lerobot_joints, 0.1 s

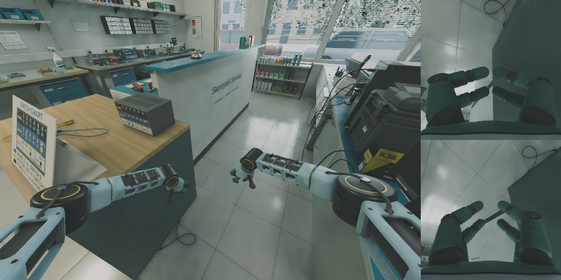R joints 75 25 -99 64 73 -53 -59, 629 -141 706, 33 9 -94, -27 96 0, 23, tips 19 -20 131, 19 19 131, -19 19 131, -19 -19 131. L joints 68 30 -99 68 64 -50 -46, 593 179 641, 32 -3 -95, 11 99 0, 4, tips 19 10 109, 19 -10 109, -19 -10 109, -19 10 109. Torso joints 601. Base. Camera 141 2 1315, 80 2 -60, 2 -100 0
{"right_j1.pos": 75.1, "right_j2.pos": 25.3, "right_j3.pos": -98.6, "right_j4.pos": 64.3, "right_j5.pos": 73.2, "right_j6.pos": -53.1, "right_j7.pos": -59.2, "right_grip.pos": 21, "right_thumb_x.pos": 18.5, "right_thumb_y.pos": -19.9, "right_thumb_z.pos": 131.0, "right_index_x.pos": 18.6, "right_index_y.pos": 19.3, "right_index_z.pos": 131.0, "right_middle_x.pos": -18.6, "right_middle_y.pos": 19.0, "right_middle_z.pos": 130.7, "right_ring_x.pos": -18.6, "right_ring_y.pos": -19.4, "right_ring_z.pos": 130.8, "left_j1.pos": 67.6, "left_j2.pos": 29.8, "left_j3.pos": -99.4, "left_j4.pos": 68.0, "left_j5.pos": 63.7, "left_j6.pos": -49.5, "left_j7.pos": -45.8, "left_grip.pos": 4, "left_thumb_x.pos": 18.6, "left_thumb_y.pos": 10.2, "left_thumb_z.pos": 108.9, "left_index_x.pos": 18.6, "left_index_y.pos": -10.3, "left_index_z.pos": 108.9, "left_middle_x.pos": -18.6, "left_middle_y.pos": -10.1, "left_middle_z.pos": 108.8, "left_ring_x.pos": -18.6, "left_ring_y.pos": 10.1, "left_ring_z.pos": 108.9, "t1.pos": 600.7, "forward.pos": 0.0, "left.pos": 0.0, "turn_left.pos": 0.0}

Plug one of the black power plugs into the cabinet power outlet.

{"right_j1.pos": 74.2, "right_j2.pos": 24.7, "right_j3.pos": -98.6, "right_j4.pos": 63.1, "right_j5.pos": 72.8, "right_j6.pos": -52.3, "right_j7.pos": -59.5, "right_grip.pos": 21, "right_thumb_x.pos": 18.5, "right_thumb_y.pos": -20.0, "right_thumb_z.pos": 131.1, "right_index_x.pos": 18.6, "right_index_y.pos": 19.5, "right_index_z.pos": 131.1, "right_middle_x.pos": -18.6, "right_middle_y.pos": 19.2, "right_middle_z.pos": 130.8, "right_ring_x.pos": -18.6, "right_ring_y.pos": -19.6, "right_ring_z.pos": 130.7, "left_j1.pos": 66.8, "left_j2.pos": 29.1, "left_j3.pos": -99.5, "left_j4.pos": 66.5, "left_j5.pos": 63.6, "left_j6.pos": -48.7, "left_j7.pos": -46.1, "left_grip.pos": 4, "left_thumb_x.pos": 18.6, "left_thumb_y.pos": 10.2, "left_thumb_z.pos": 108.9, "left_index_x.pos": 18.6, "left_index_y.pos": -10.2, "left_index_z.pos": 109.0, "left_middle_x.pos": -18.6, "left_middle_y.pos": -10.6, "left_middle_z.pos": 108.9, "left_ring_x.pos": -18.6, "left_ring_y.pos": 10.6, "left_ring_z.pos": 108.9, "t1.pos": 574.5, "forward.pos": -0.1, "left.pos": 0.0, "turn_left.pos": 0.0}
